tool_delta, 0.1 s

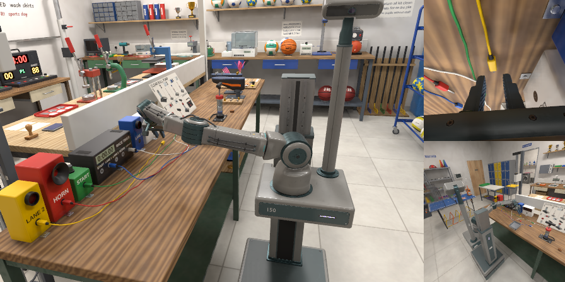R -295 561 1425, 11 83 55, -98 0 20, 25. Base. Camera 618, -1 39 92, 100 4 0

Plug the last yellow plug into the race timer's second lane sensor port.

R502497528498501499500 B500500500
